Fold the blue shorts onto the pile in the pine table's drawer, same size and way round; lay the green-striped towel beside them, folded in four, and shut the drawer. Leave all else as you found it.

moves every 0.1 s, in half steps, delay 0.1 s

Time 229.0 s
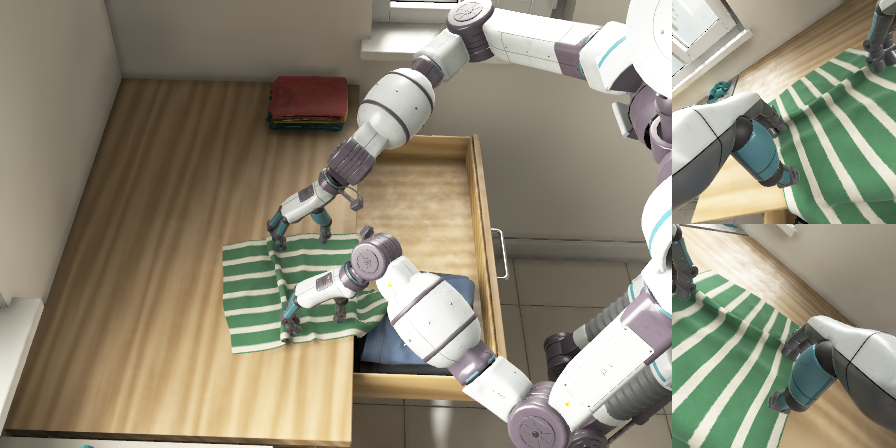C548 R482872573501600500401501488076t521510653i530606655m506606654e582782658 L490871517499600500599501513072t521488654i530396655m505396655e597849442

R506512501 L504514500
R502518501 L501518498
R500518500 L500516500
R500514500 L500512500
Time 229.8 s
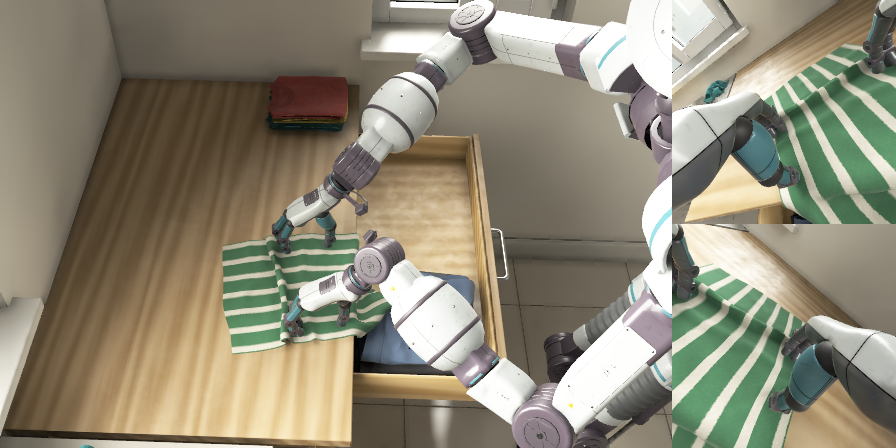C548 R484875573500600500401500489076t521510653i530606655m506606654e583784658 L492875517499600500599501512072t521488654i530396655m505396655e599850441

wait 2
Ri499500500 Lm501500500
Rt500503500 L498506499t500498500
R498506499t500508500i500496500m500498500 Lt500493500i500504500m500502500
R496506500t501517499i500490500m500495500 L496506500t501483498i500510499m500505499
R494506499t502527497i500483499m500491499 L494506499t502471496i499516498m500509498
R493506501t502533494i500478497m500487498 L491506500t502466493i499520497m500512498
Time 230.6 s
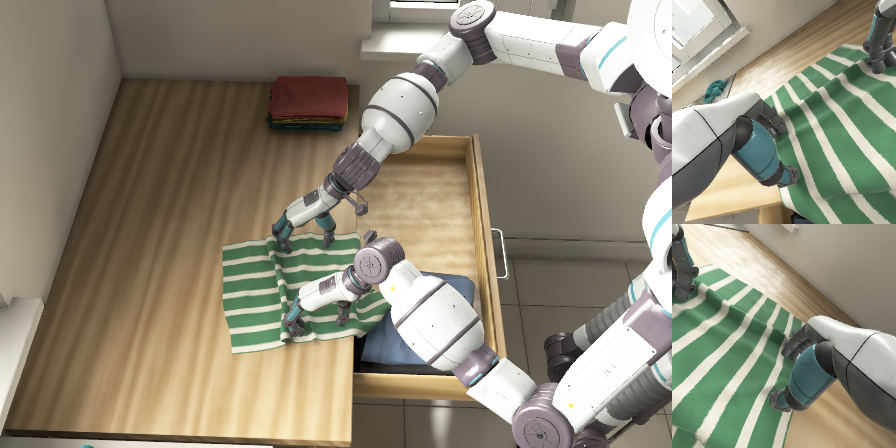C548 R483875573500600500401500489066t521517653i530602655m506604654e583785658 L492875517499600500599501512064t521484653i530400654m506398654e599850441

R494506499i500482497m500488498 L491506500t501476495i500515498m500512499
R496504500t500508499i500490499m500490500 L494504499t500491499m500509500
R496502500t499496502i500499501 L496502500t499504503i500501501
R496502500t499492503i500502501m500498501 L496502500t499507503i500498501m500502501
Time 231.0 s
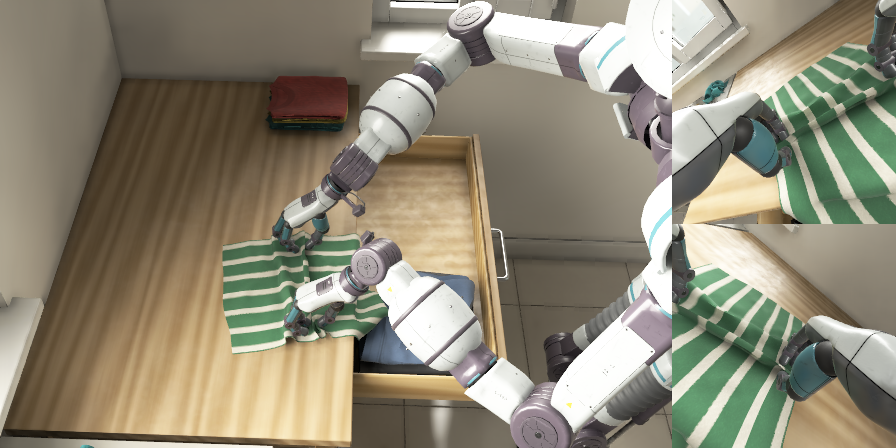C548 R482876573500600500401500489017t523547648i530581652m506589652e583785657 L490875517499600500599501512015t523452648i530420652m506412652e598850442

R494502499t499487503i500507501m500502501 L496502500t499513503i500494502m500498501
R494502499t499486503i500508502 L494502499t499516503i500492502m500497502
R494502499t499486502i500509502m500504501 L494504499t499516503i500493502m500496502
R496504500t499491501i500504501m500501501e493494496 L494504499t499511502i500497501m500500501
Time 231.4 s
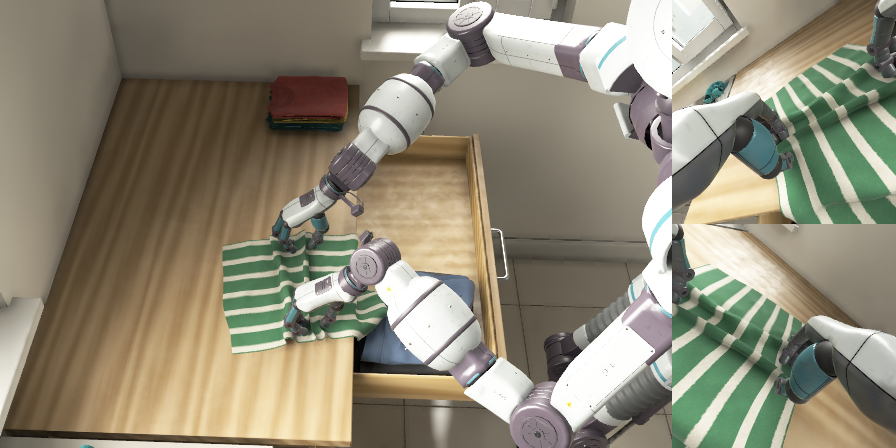C548 R481876573500600500401500489032t522535652i530585653m506588653e582785657 L489875517499600500599501512029t522463651i530415654m506412654e598849442

R495504502t500494501i500503501m500499501 L496506500t499508502
R493506501t500502501i500498501m500497501 L496506500t500501501i500504500m500504500
R493506501t501505500i500499500m500499500 L496508500t501494499i500505499m500502499
R493506501t501519497i500492498m500496499 L496508500t501482496i500511497m500505498
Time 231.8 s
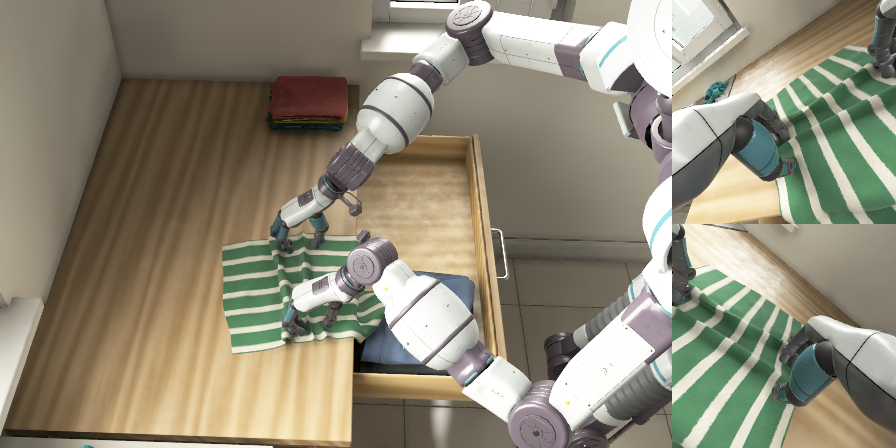C548 R480875572500600500401500489042t521525654i529587655m506588655e581784656 L488874516499600500599501512038t521471653i530413655m506413655e597849442

R493506501t503530492i500484495m500492497 L494508499t503472492i500516495m500508497
R493506501t503532490i500481495m500490497 L494506499t503472491i500517495m500509497
R494502499t502522492i500486496m500491498 L494502499t502481493i500512496m500507498
R496500500i500491498m500494499 L496500500t501488496i500509498m500505500
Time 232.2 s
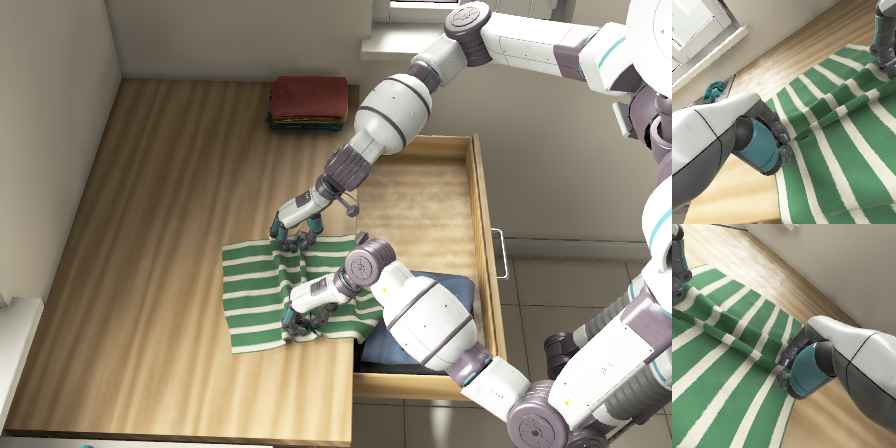C548 R479876572501600500401501489003t523553647i529572651m506580652e580784656 L487875516499600500599501512002t523447647i530428651m506422651e597849442

R496500500t501513495i500489497m500495499 L496500500t501487495i500511497m500504500
R494500499t501514495i500487496m500495499 L496500500t501486495i499512497m500504500
R494502499t502515495i500486496m500496500 L496502500t501485494i499514495m500505499
R494502499t502515494i499485495m500496500 L494502499t502484494i499515495m500505499
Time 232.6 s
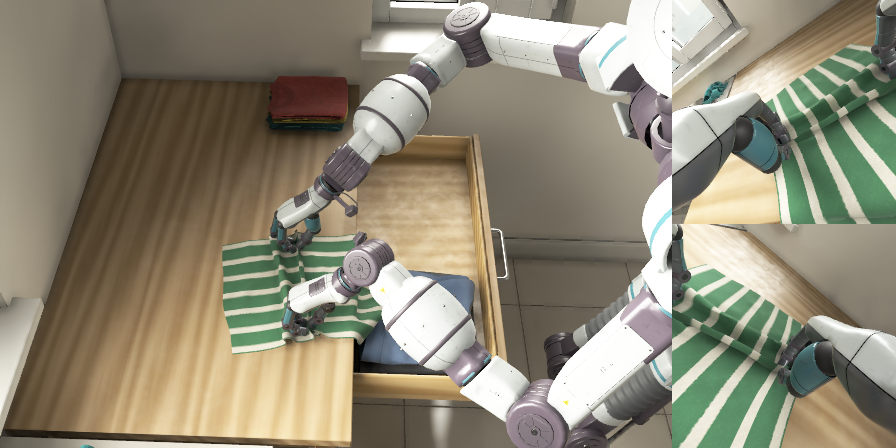C548 R478876572501600500401501489000t523554648i530573652m506573650e580784655 L486875516499600500599501512000t523446648i530428652m506427651e596848442

R494502499t502516494i499484495m500496500 L494502499t502483493i500516494
R494504499t502517493i499483494m500496500 L494502499m500503500
R494504499t502518492 Lt502482492i500517494m500504499
R494504499t502520492i500481493m500496499 L494502499
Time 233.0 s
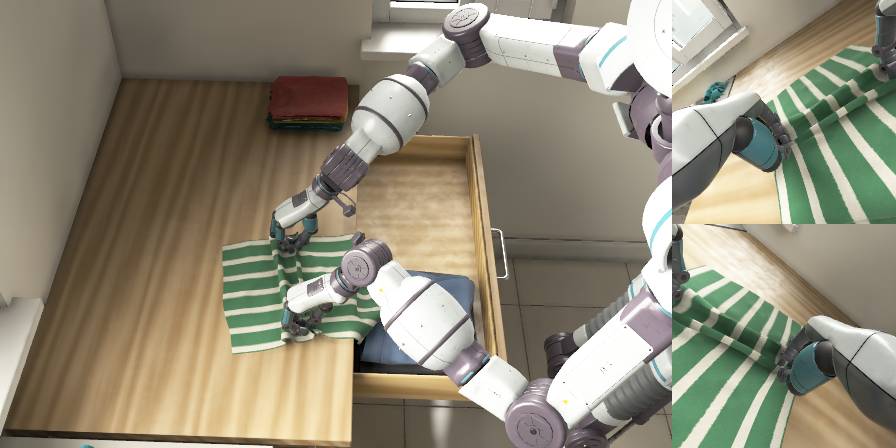C548 R477876572501600500401501489000t523554649i530572653m506569651e579784655 L485875516499600500599501512000t523445649i529428653m506430651e596848443

R493504501 L493502501t502481492i500518494
Ri499481493 Lm500504499
Rt502521491i498480493m501496499 L497504501t502480492i499518493
Ri498480492 Lt502480491i499518493
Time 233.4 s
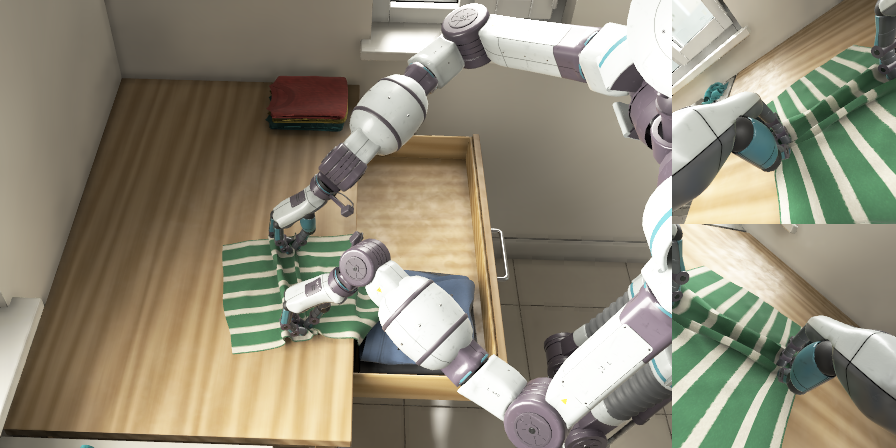C548 R476876572501600500401501489000t523555650i531572654m506567651e579784654 L484875516499600500599501512000t523445649i531429653m506432651e595848443

Rt503522490i499479492m500495498 Lt502479491i499519493m501504499
Rm500495498 Lm501505498
hold
Rt503523490m501495498 Lt502478490i499520492m500505498
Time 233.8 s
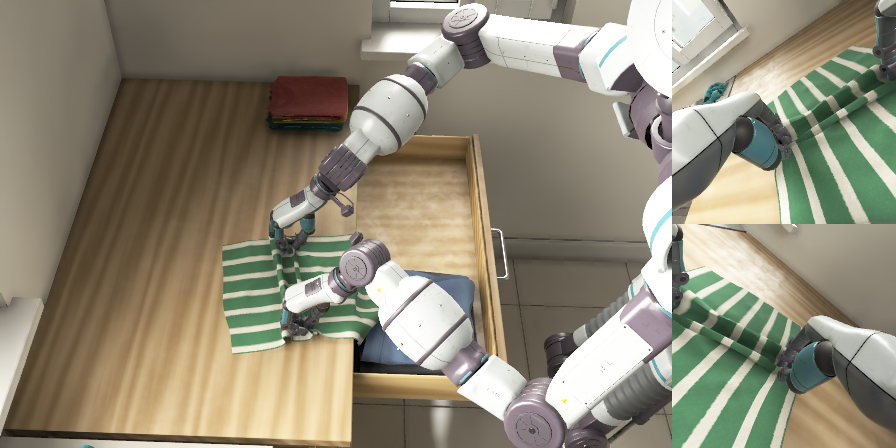C548 R476875572500600500401500489000t522554650i529571654m506567652e579784654 L484875516499600500599501512000t523445650i531429654m506432652e595848443

Ri500479491
Lm500506498
Rt503524489i499478491m500494497 Lt502477490
hold
R500500500 L500500500
R502494501t503524489 L500494500t502477489i497520491m501506497
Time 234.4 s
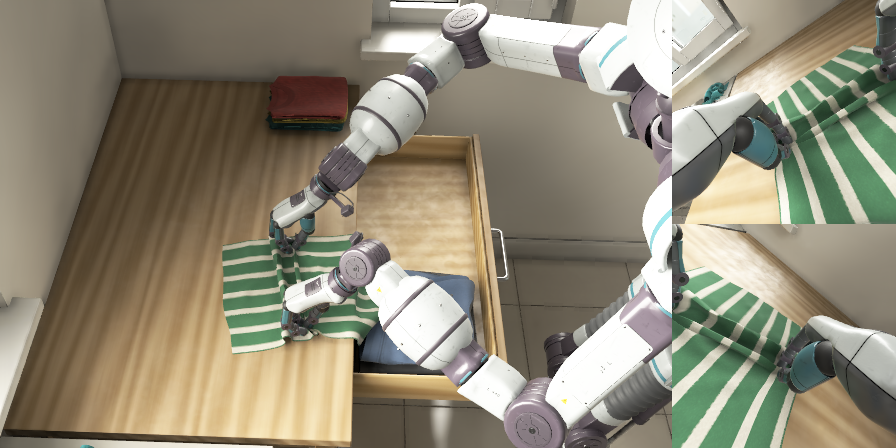C548 R476875572500600500401500489000t522554651i529571655m506567652e579784654 L484875516499600500599501512000t523445650i532430654m506433653e595848443

R502486501 L500484500
R502476501 L502476501t503477489i498521491
R504472500 L502472501m500506497
R505470498 L502472501e488494498
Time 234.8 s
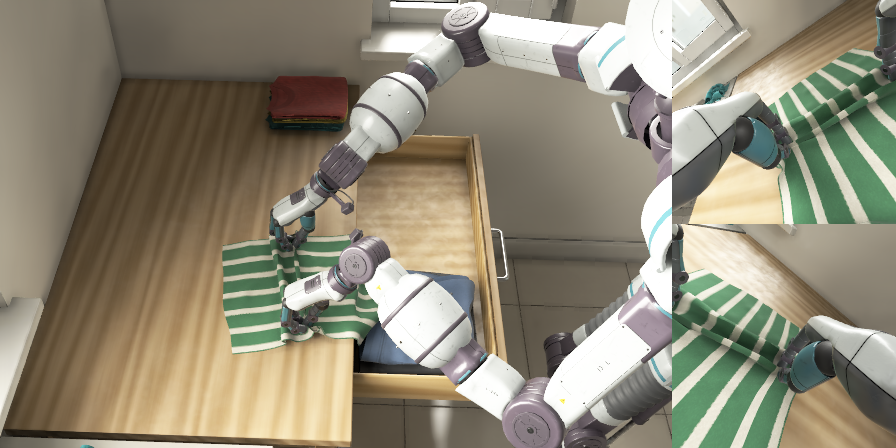C548 R476873572501600500401501489000t522555651i529571655m505566652e579783655 L484872516499600500599501512000t522445650i531430654m507433652e594848443

R505470498 L502472501e486492497
R504470500 L503472499
R504470500 L502470501
R504470500e499482506 L502470501
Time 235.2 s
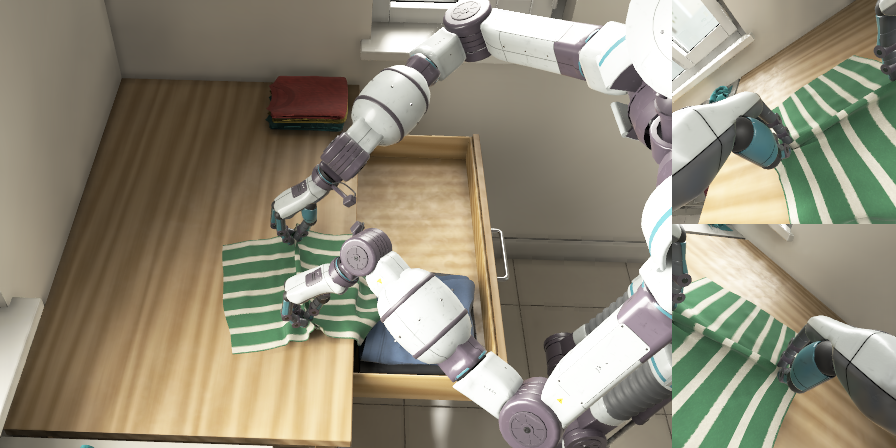C548 R477867572501600500401501489000t522555651i529571655m505566652e580781657 L485866516499600500599501512000t523445650i532430654m506433652e592846442

R503470499e499482506 L504472502
R503472499e499484506 L502474501
R504480500 L502478501
R502482501 L502482501
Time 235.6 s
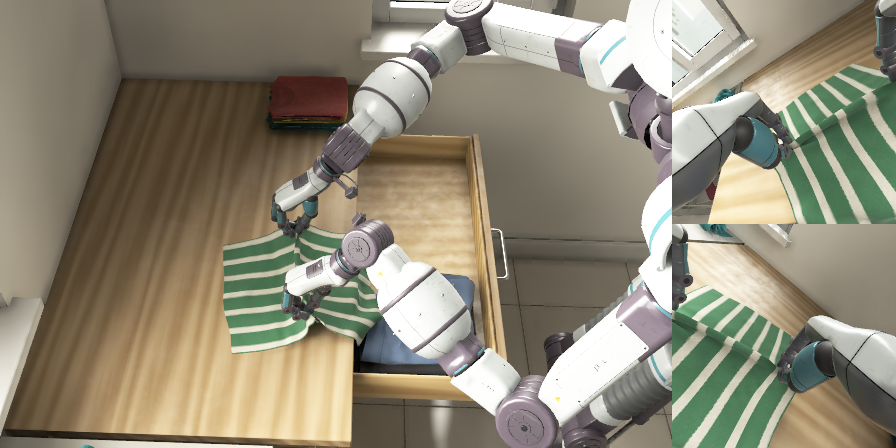C548 R478861572501600500401500489000t522555651i529571655m505566652e580778658 L485860516499600500599501512000t523445650i532430654m506433652e590845443

R502488501 L500488500
L500496500
hold
hold
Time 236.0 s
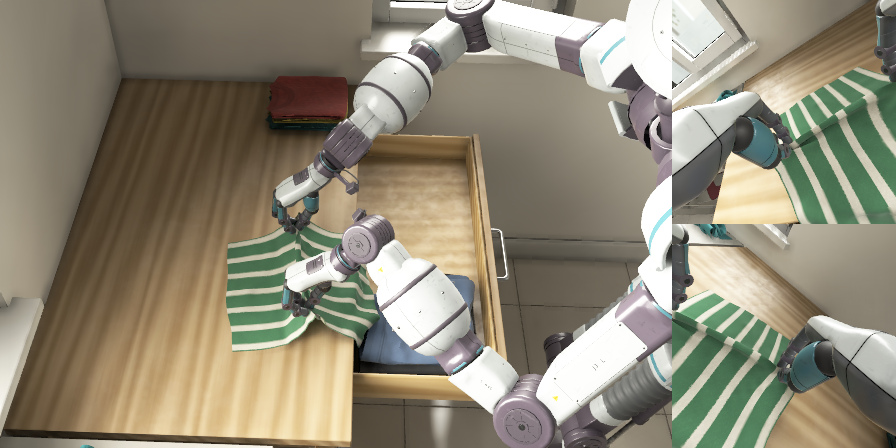C548 R478858572501600500401501489000t522555651i529571655m505566652e580776659 L485858516499600500599501512000t523445650i532430654m506433652e589845443

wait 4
R503484499 L503486499
R505468498500498500500 L503470499
R508454498 L505454498500502500500
R512452500500500500500 L508452498
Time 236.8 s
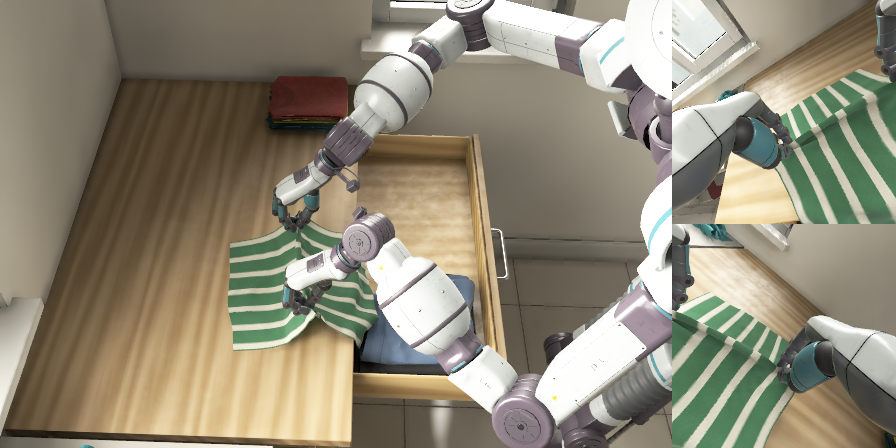C548 R479855572501600500401501489000t522555651i529571655m505566652e581775660 L485855516499600500599501512000t523445650i532430654m506433652e589845443

R513448498500502500500 L509448496
R514446499e504472509 L510446499500502500500e481484497
R518446496501504498500 L513446498
R520442497 L515444497498504499500
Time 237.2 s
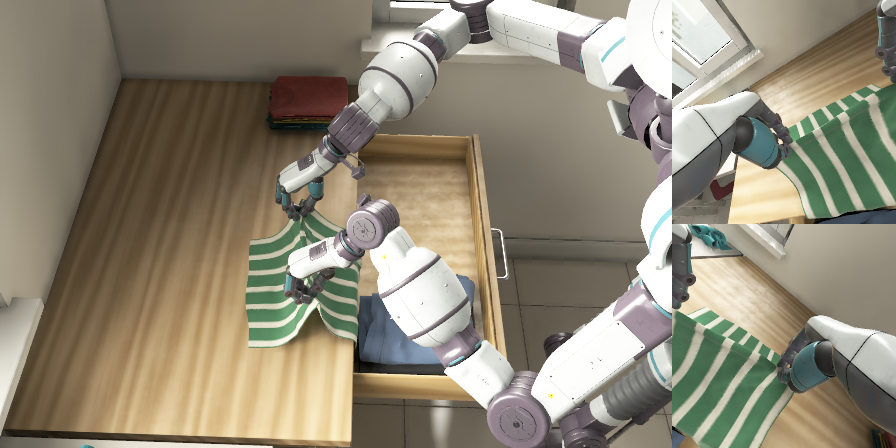C548 R481845571500600500401500489000t522555651i529571655m505566652e582771662 L487845516499600500599501511000t523445650i532430654m506433652e586843443

R523448495 L518446496
R525446496498502499500 L518446496500504500500
R527448497498504499500 L523450496
R531454497500504500500 L525452496501502498500
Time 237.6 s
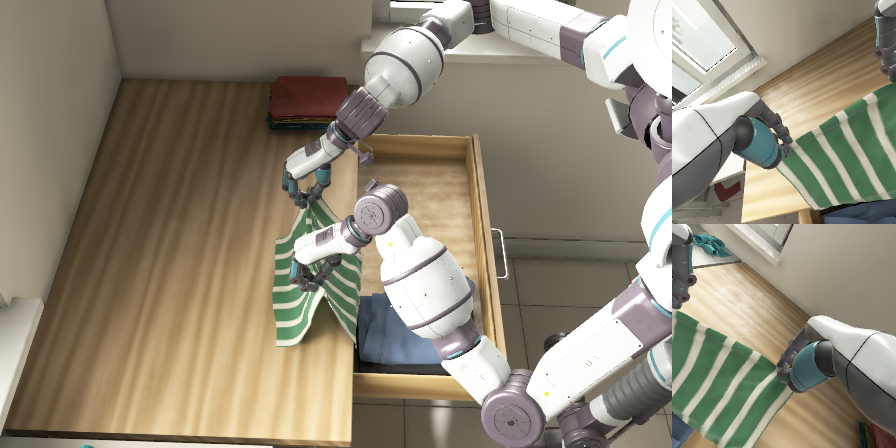C548 R486834571501600500400501491000t522555651i529571655m505566652e584767664 L491834515499600500600501508000t523445650i532430654m506433652e583840443

R532458495e509478512 L528456495499502497500
R535460494501502498500 L528460495498504499500
R537464495501504498500 L530466496
R540470494 L532470495500504500500e496494491
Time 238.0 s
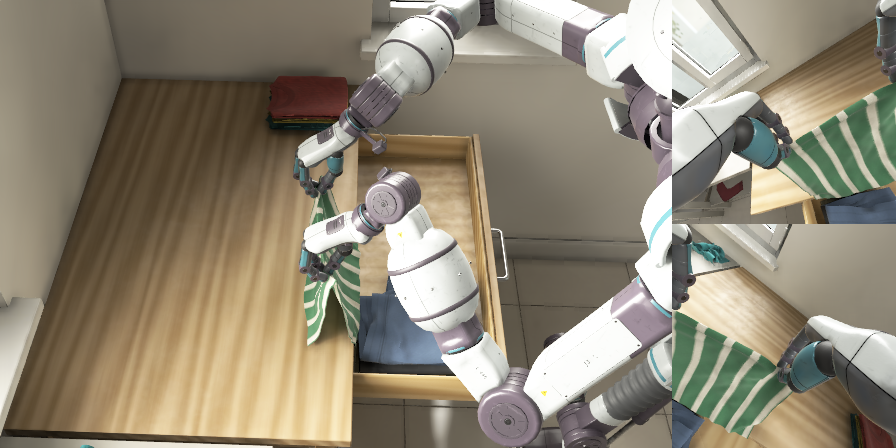C548 R492825570500600500400500493000t522555651i529571655m505566652e586763667 L496825514499600500600501506000t523445650i532430654m506433652e581839443

R540476494500504500500 L532476495
R540480494 L533480493
R540486494 L534484496501502498500
R539488496499502497500 L534488496499504497500
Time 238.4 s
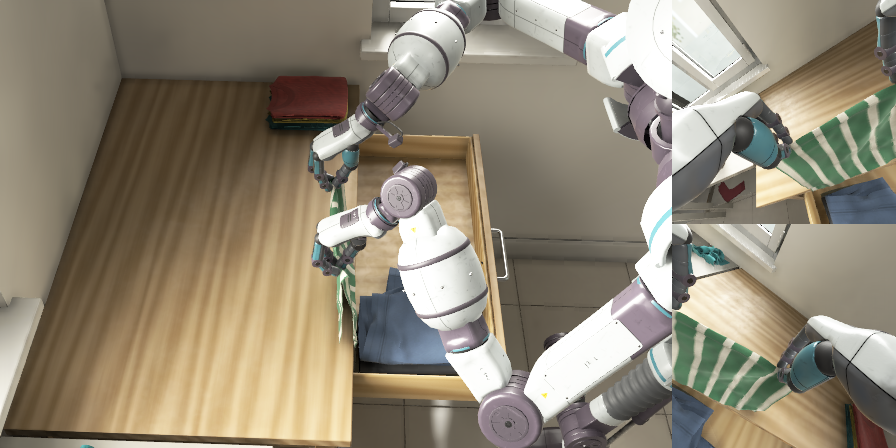C548 R500820569500600500400500496000t522555651i529571655m505566652e589762669 L503820513498600500600502505000t523445650i532430654m506433652e581839441

R539492496499504497500 L534492496498504499500
R539496496500504500500 L533496498
R537500495e512494507 L533500498500502500500
R536502497500502500500e511492506 L531500497
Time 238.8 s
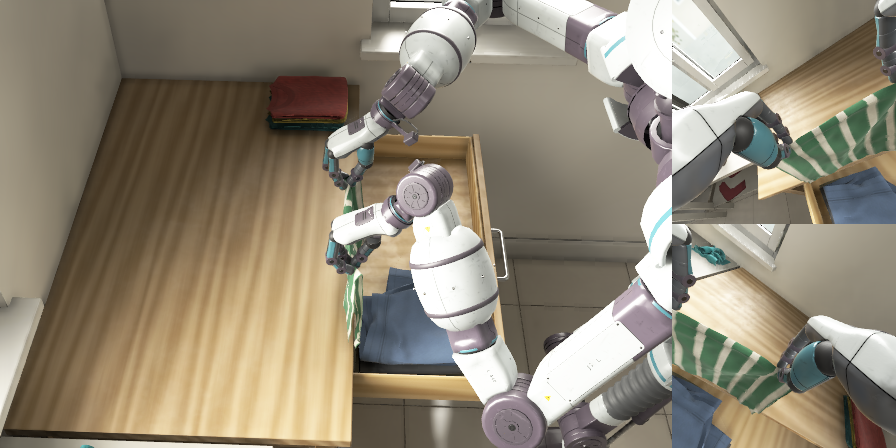C548 R508818568501600500400501498000t522555651i529571655m505566652e592761671 L510818512499600500600501503000t523445650i532430654m506433652e583840440

R531502497 L527502497501504498500
R531506497501502498500 L524506497
R524504497 L522506498
R522504498 L519506499
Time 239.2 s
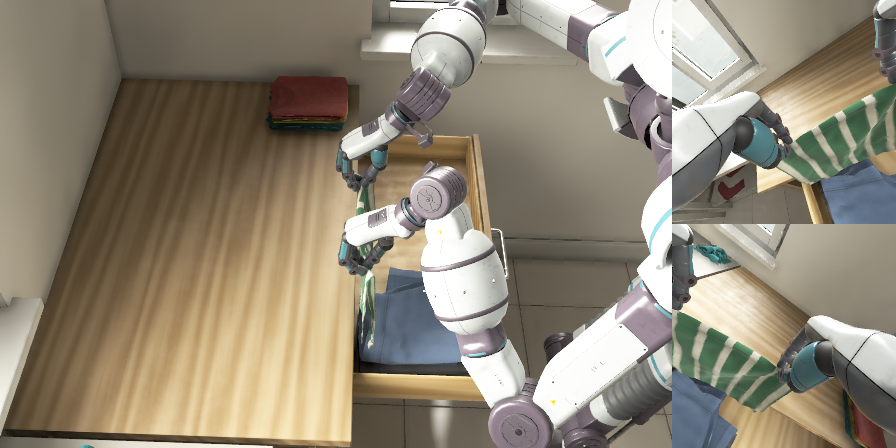C548 R515818568501600500400501499000t522555651i529571655m505566652e594760672 L515818512499600500600501500000t523445650i532430654m506433652e586842439

R513504501 L512504500
hold
hold
L500500500
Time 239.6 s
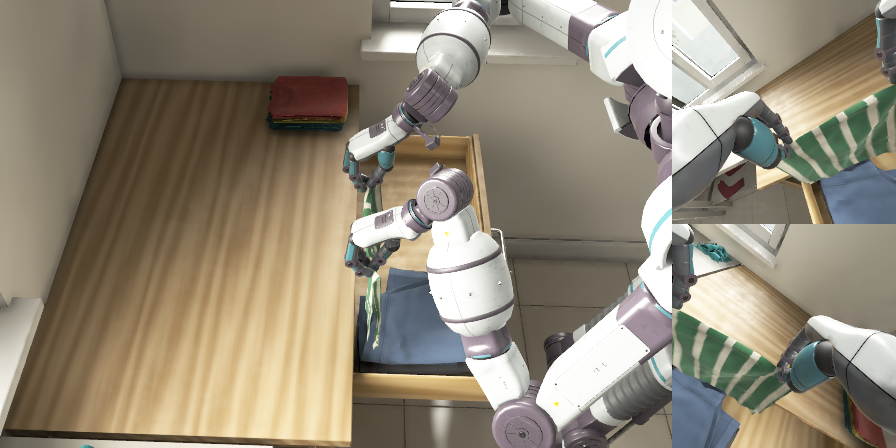C548 R518819567501600500400501499000t522555651i529571655m505566652e595761673 L518819512499600500600501500000t523445650i532430654m506433652e587842438

R498500499500502500500
hold
hold
hold
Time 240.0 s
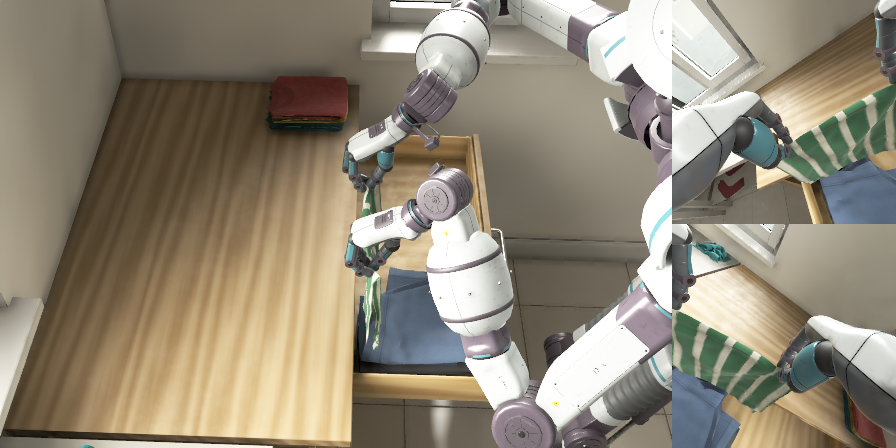C548 R518819567501600500400501500000t522555651i529571655m505566652e595761672 L518819512499600500600501500000t523445650i532430654m506433652e587842438

hold
hold
hold
hold
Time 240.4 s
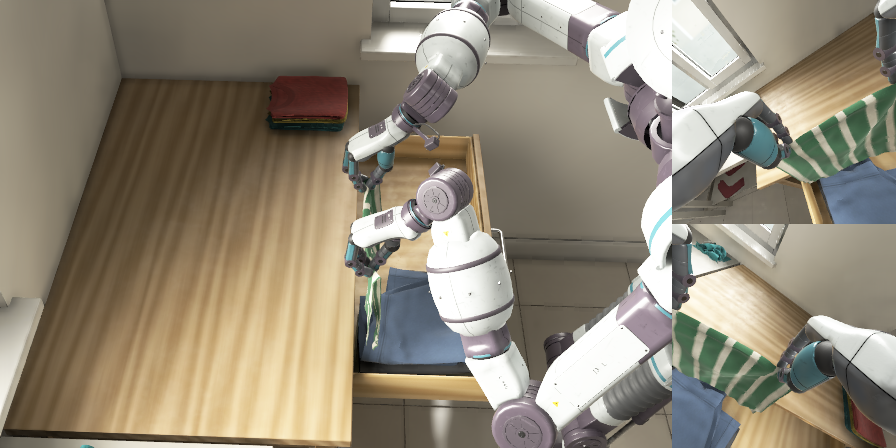C548 R518819567501600500400501500000t522555651i529571655m505566652e595761672 L518819512499600500600501500000t523445650i532430654m506433652e587842438

hold
hold
hold
R497508501 L496510500
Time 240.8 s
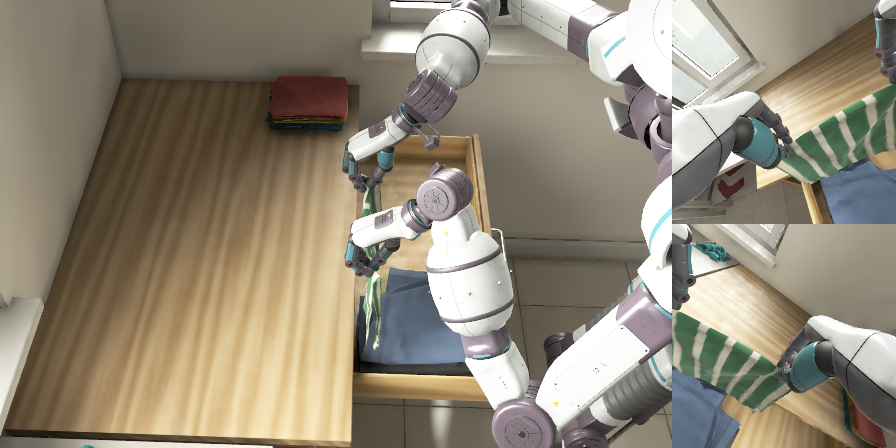C548 R518819567501600500400501500000t522555651i529571655m505566652e595761672 L518819512499600500600501500000t523445650i532430654m506433652e587842438

R493518501 L493518501
R491528500 L489526499
R487528499 L487528499499502502500
R486530501 L487532499
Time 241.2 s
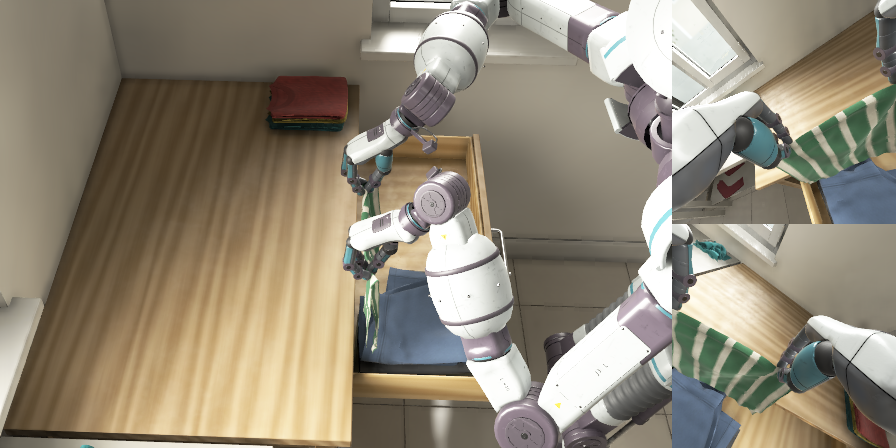C548 R517822567501600500400501500000t522555651i529571655m505566652e594762672 L517822512499600500600501500000t523445650i532430654m506433652e589843438

R484532500 L484532500
R484536500 L482534499e511504488
R481538501 L479536500e512502486
R478538499 L478538499
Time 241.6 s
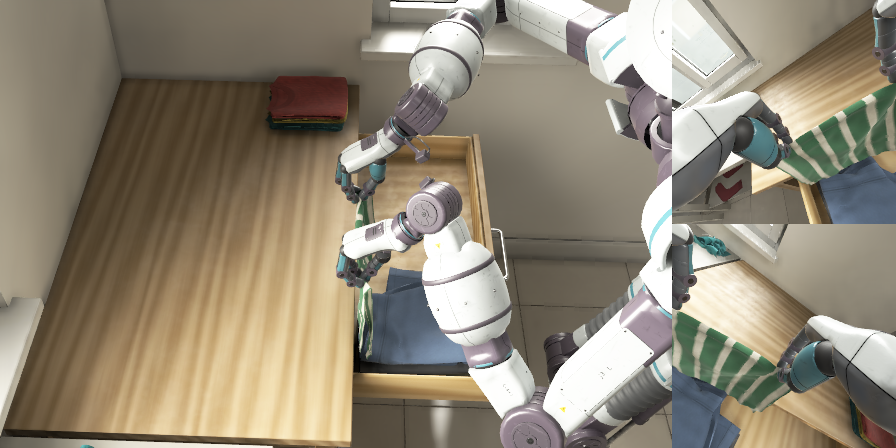C548 R514828567501600500400501500000t522555651i529571655m505566652e593765671 L514828512499600500600501500000t523445650i532430654m506433652e591844436

R473538499 L473538499
R472538501e485512490 L470538500
R468536500e485510490 L466536500
R463536500 L463536500
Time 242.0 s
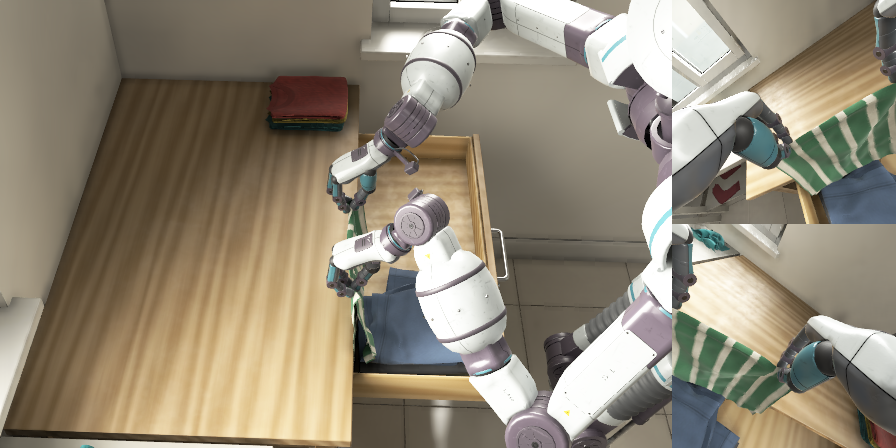C548 R509836567501600500400501500000t522555651i529571655m505566652e591768669 L508836512499600500600501500000t523445650i532430654m506433652e593845434

R461536501499502502500 L459534500
R459538500 L459538500
R457536499 L457536499
R453534502 L454534500502502501500
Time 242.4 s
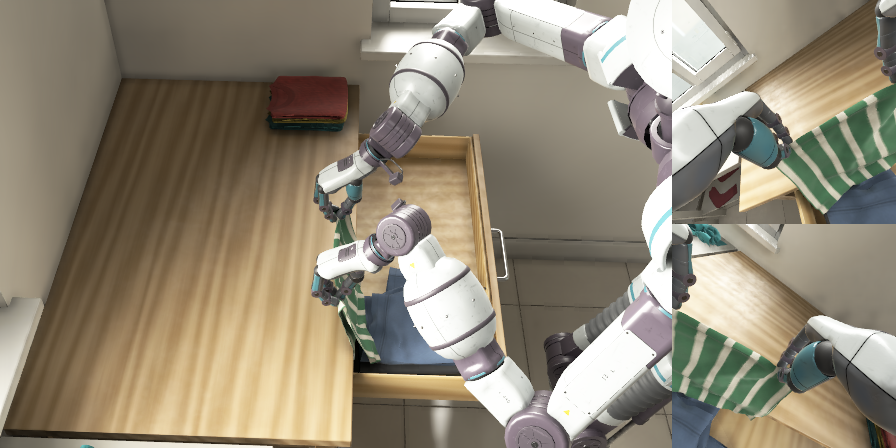C548 R501844567501600500400501501000t522555651i529571655m505566652e587771666 L500844512499600500600501500000t523445650i532430654m506433652e593845435

R453534502 L453534499
R452534501e475510479 L450534500
R452534501 L450534500
R452532501 L450534500
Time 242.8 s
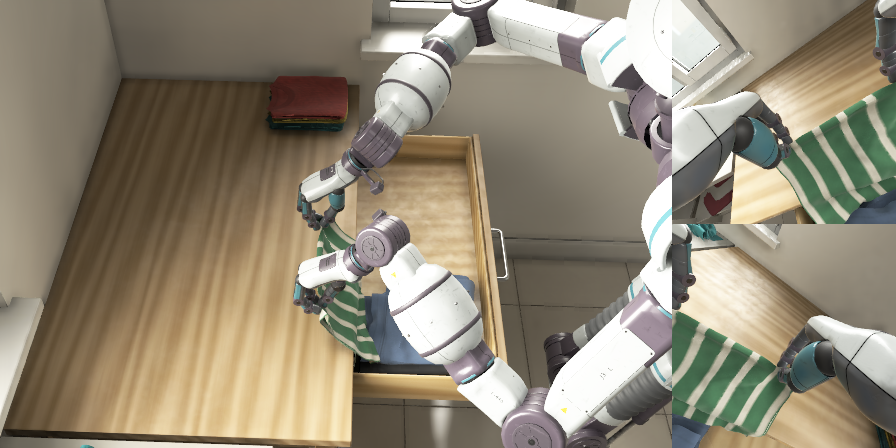C548 R492851567501600500400501501000t522555651i529571655m505566652e583775662 L491851512499600500600501499000t523445650i532430654m506433652e591844436

R452532501 L451534498e484490505
R453532499 L453532499
R452532501500502500500 L452530501
R453530499 L452530501
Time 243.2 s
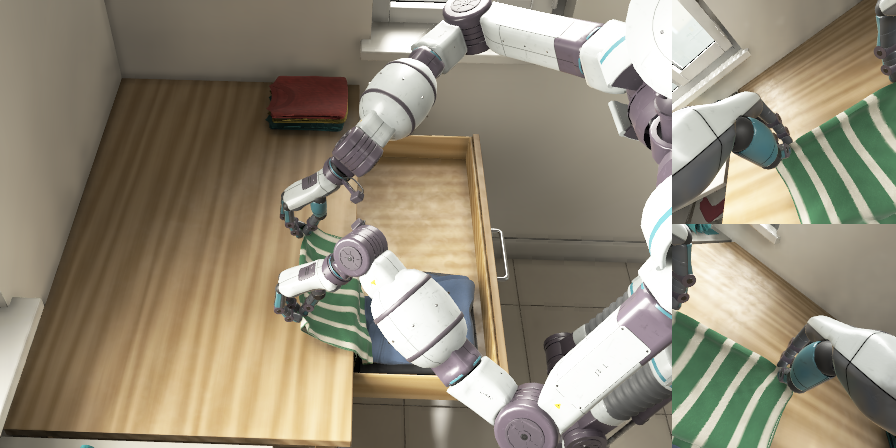C548 R482857567501600500400501501000t522555651i529571655m505566652e578777657 L481857511499600500600501499000t523445650i532430654m506433652e588843437

R452528501 L450528500
R452526501e476508473 L451524498
R452524501e476506473 L453522499
R453520499e476506473 L453522499
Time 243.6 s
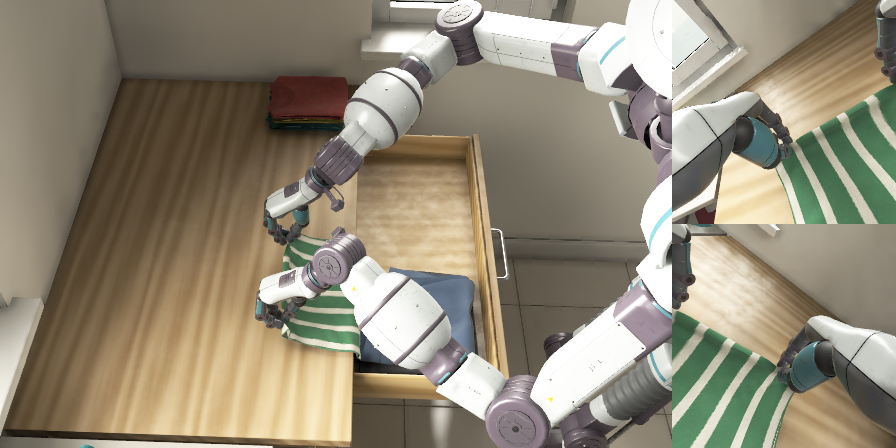C548 R472864567502600500400502502000t522555651i529571655m505566652e573780651 L471863512500600500600500499000t523445650i532430654m506433652e584841440

R456522501 L454522500500502500500
R454518500 L453518502
R455514503 L454514500
R459514500 L457514499
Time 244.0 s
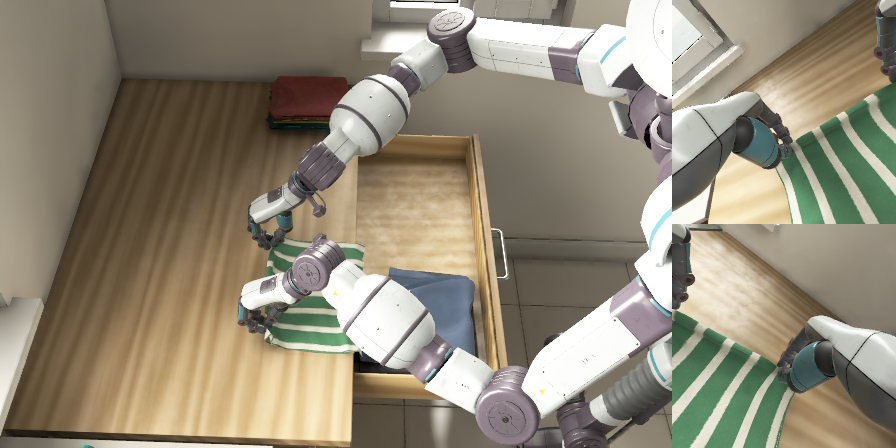C548 R463868567502600500400502502000t522555651i529571655m505566652e569782646 L461867512500600500600500498000t523445650i532430654m506433652e579838444

R459512500 L459512500
R462512499 L461510501
R462510502501502503500e481500476 L463508500
R466510500 L466510500
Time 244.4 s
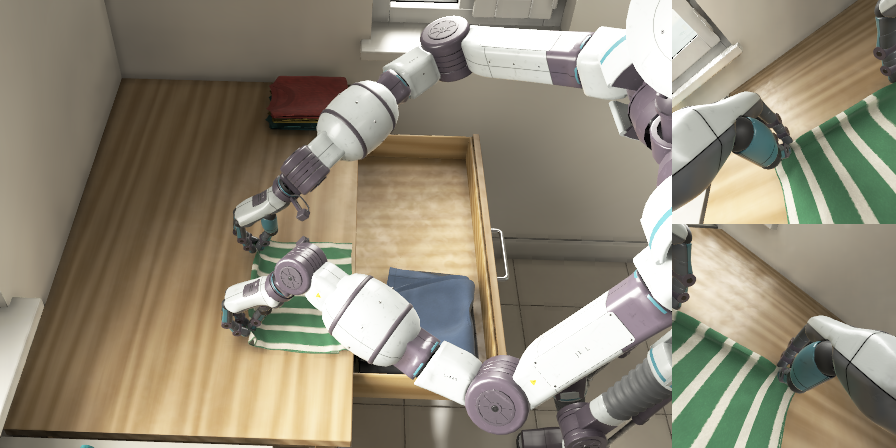C548 R454870567502600500400502502000t522555651i529571655m505566652e565784640 L453870512500600500600500498000t523445650i532430654m506433652e574834447

R468508500 L470508501
R475508500500500500500 L472506501
R477504501 L477506501
R486502501 L485502498
